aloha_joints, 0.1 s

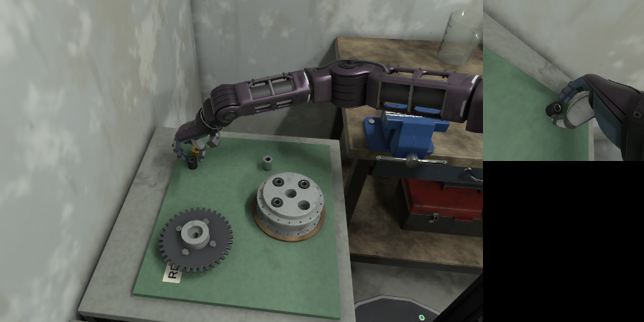R joints 75 33 -79 52 59 -53 34, 691 -253 50, 0 0 -100, 99 -14 0, 30, tips 13 17 104, 20 60 105, 5 60 105, -8 33 56, -18 33 50. Torso joints 671. Base. Camera 482 349 693, 9 -68 -73, -99 -12 -1
[1.317, 0.574, -1.379, 0.910, 1.024, -0.918, 0.597, 0.37, 0.013, 0.017, 0.104, 0.020, 0.060, 0.105, 0.005, 0.060, 0.105, -0.008, 0.033, 0.056, -0.018, 0.033, 0.050, 0.671, 0.000, 0.000, 0.000]

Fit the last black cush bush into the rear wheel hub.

[1.300, 0.568, -1.379, 0.900, 1.015, -0.899, 0.600, 0.28, 0.013, 0.021, 0.104, 0.020, 0.055, 0.105, 0.005, 0.055, 0.105, -0.008, 0.033, 0.056, -0.017, 0.033, 0.050, 0.671, 0.000, 0.000, 0.000]
